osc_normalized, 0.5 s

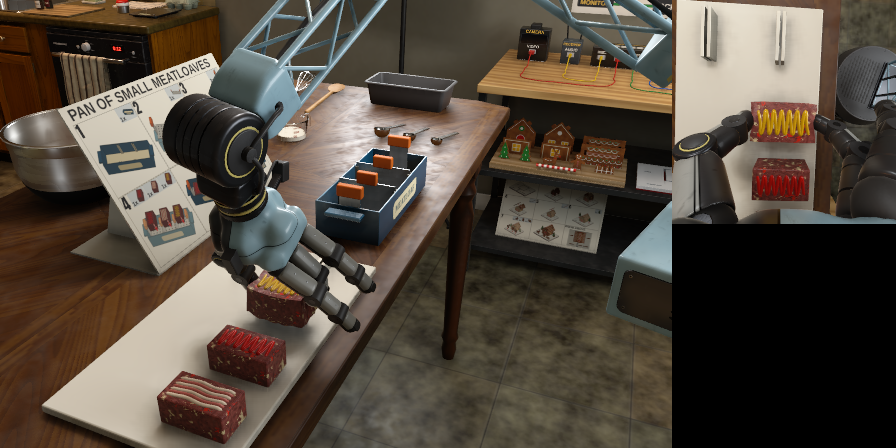R 546 406 81, 12 -40 -91, -95 -30 1, 71, tips 0 -49 176, 30 115 164, 0 45 178, -30 115 164. Camera 4 905 562, 59 -66 -46, -75 -66 0

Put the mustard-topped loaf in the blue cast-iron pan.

[0.123, -0.340, 0.478, 0.000, 0.000, 0.000, 0.30, 0.000, 0.007, 0.002, 0.000, -0.075, 0.042, 0.000, -0.006, 0.000, 0.000, -0.075, 0.039]
